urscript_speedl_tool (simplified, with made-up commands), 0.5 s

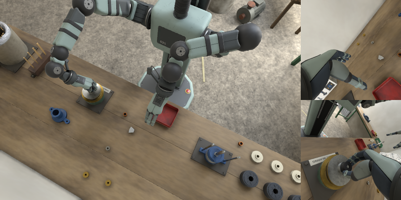R -273 878 422, 0 100 -1, 100 -1 -9, 22, tips 12 23 104, 19 58 105, 5 56 105, -9 36 47. L 33 750 261, 0 100 0, 47 0 88, 81, tips 13 10 103, 18 -89 104, 3 -89 105, -11 -90 102. Base. Camera 994, 3 92 38, 100 -3 0

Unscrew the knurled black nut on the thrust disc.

right: speedl(in_tool([0.000, 0.000, 0.001, 0.01, 0.01, -1.88]), a=5)
right: rq_move(229)
right: set_thumb([-0.004, -0.029, 0.010])
right: set_index([0.003, 0.020, 0.008])
right: set_middle([-0.001, 0.014, 0.006])
right: set_ring([0.000, 0.000, 0.000])
left: speedl(in_tool([-0.002, 0.000, 0.000, 0.00, 0.00, 0.00]), a=5)
left: rq_move(0)
left: set_thumb([0.000, 0.000, 0.000])
left: set_index([0.000, 0.000, 0.000])
left: set_middle([0.000, 0.000, 0.000])
left: set_ring([0.000, 0.000, 0.000])
set_base([0.000, 0.000, 0.000])
